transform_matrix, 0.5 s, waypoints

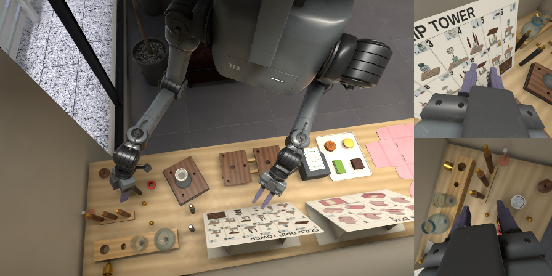R 523 -359 225, 50 -17 -85, -51 -85 -13, 54. L 358 166 227, 79 -18 -59, -26 -96 -5, 26. Base. Camera 586 33 1164, -40 -15 -90, -37 93 0
right matrix: 0.705 -0.506 0.497 0.523 -0.493 -0.853 -0.170 -0.359 0.510 -0.125 -0.851 0.225; gripper: 0.054
left matrix: 0.559 -0.260 0.787 0.358 -0.191 -0.964 -0.183 0.166 0.807 -0.048 -0.589 0.227; gripper: 0.026
base: 0.000 0.000 0.000

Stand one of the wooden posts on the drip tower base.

right matrix: 0.837 -0.497 0.230 0.583 -0.479 -0.868 -0.134 -0.354 0.266 0.001 -0.964 0.225; gripper: 0.040
left matrix: 0.560 -0.261 0.786 0.358 -0.192 -0.964 -0.184 0.166 0.806 -0.048 -0.590 0.227
